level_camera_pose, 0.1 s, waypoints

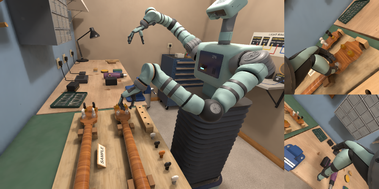R -36 65 1004, 0 100 0, -96 0 -27, 81, tips 13 -10 103, 18 89 104, 3 90 105. L -50 331 559, 0 100 0, 96 0 27, 18, tips 13 -27 103, 21 -57 106, 6 -57 104. Base. Camera 423, 2 42 91, 100 -6 0
R491516501500600500404500473081t500500500i500500500m500500500 L487583390500600500596500527018t500500500i500500500m500500500 B500500500

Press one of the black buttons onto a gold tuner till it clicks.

L490577386500600500596500527020t500503501 B500499499
